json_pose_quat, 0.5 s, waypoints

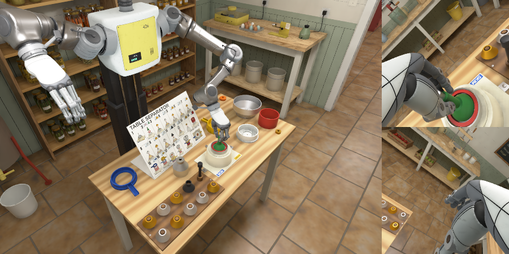R 470 -507 579, 0 0 -100, 100 0 0, 104, tips 9 -10 133, 25 112 135, 7 113 135, -11 113 131. L 574 86 145, 3 3 -100, -98 18 -2, 16, tips 16 -34 134, 26 -64 135, 7 -67 135, -11 -46 60. Base. Camera 1123 -687 971, -54 56 -63, 72 69 -1
{"right": {"position": [0.470, -0.507, 0.579], "rotation": [0.002, -0.707, -0.707, 0.000], "gripper": 0.104, "thumb": [0.009, -0.010, 0.133], "index": [0.025, 0.112, 0.135], "middle": [0.007, 0.113, 0.135], "ring": [-0.011, 0.113, 0.131]}, "left": {"position": [0.574, 0.086, 0.145], "rotation": [0.021, -0.642, 0.766, 0.005], "gripper": 0.016, "thumb": [0.016, -0.034, 0.134], "index": [0.026, -0.064, 0.135], "middle": [0.007, -0.067, 0.135], "ring": [-0.011, -0.046, 0.060]}, "base": [0.000, 0.000, 0.000]}

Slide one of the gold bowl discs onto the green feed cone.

{"right": {"rotation": [0.001, -0.707, -0.707, 0.000]}, "left": {"position": [0.573, 0.087, 0.146], "gripper": 0.029, "thumb": [0.015, -0.028, 0.134], "index": [0.026, -0.074, 0.135], "middle": [0.007, -0.074, 0.135], "ring": [-0.011, -0.044, 0.069]}}
